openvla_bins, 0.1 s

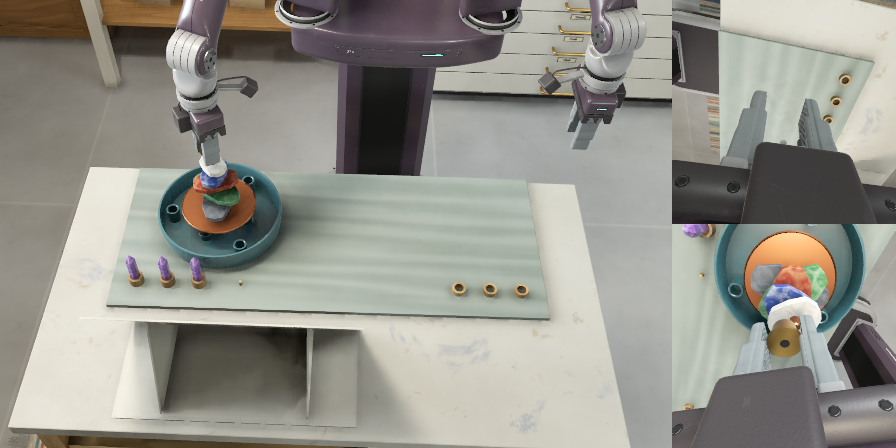R -233 -132 1366, -2 62 79, -48 -70 53, 29. L 426 -158 1326, -2 60 80, -2 80 -61, 31. Base. Camera 1972, 2 -62 -79

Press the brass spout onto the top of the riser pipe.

129 126 131 128 128 128 51 128 128 128 128 128 128 84 128 128 128
